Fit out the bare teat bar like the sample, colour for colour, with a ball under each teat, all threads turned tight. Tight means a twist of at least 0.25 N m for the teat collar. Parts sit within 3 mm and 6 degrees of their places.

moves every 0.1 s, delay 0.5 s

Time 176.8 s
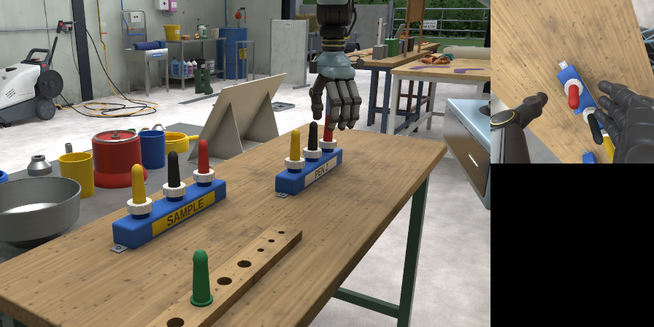C518 R553563569500600500548501412093t500442676i530555678m500559678r470555678e538420481

R510486479500487500500
R507490483500493500500
R505494489499497500500
R502498494
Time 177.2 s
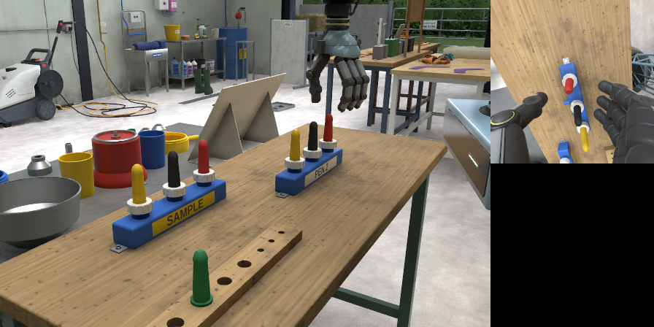C518 R555551564500600500571500429091t500442676i530555678m500556678r470555678e548410473

hold
hold
hold
hold
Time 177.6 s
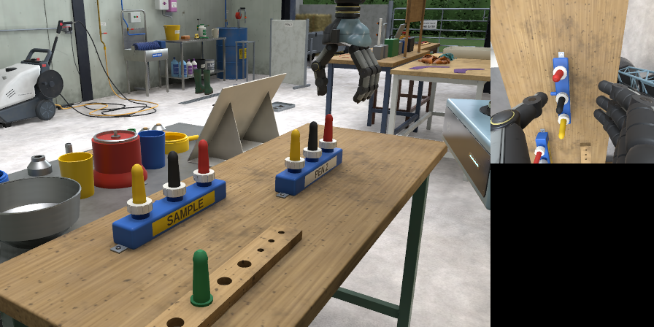C518 R559546557499600501581501442090t500442676i530555678m500556678r470555678e556403467

hold
hold
hold
hold
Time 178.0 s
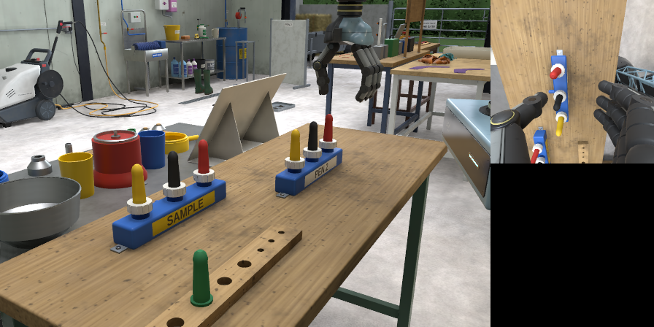C518 R559545556500600500581500442090t500442676i530555678m500556678r470555678e556403467

hold
hold
hold
hold
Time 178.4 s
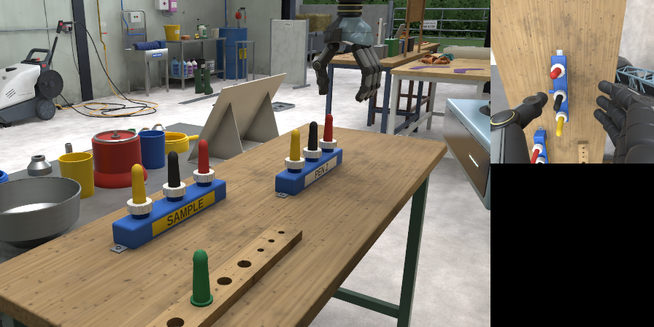C518 R559545556500600500581500442090t500442676i530555678m500556678r470555678e556403467

hold
hold
hold
hold
